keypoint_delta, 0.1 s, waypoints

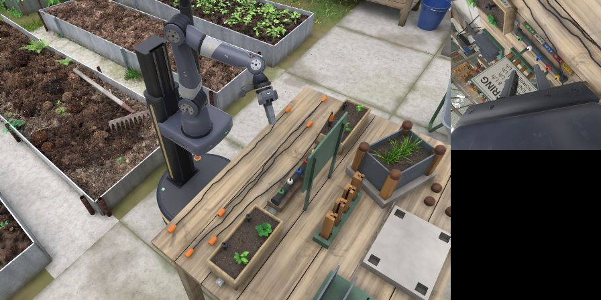R 125 955 979, 24 72 -66, -11 69 71, 36. Base. Camera 1220, -5 75 66, 100 6 0

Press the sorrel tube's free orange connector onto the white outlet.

R486501476491495495481498491 B500500500
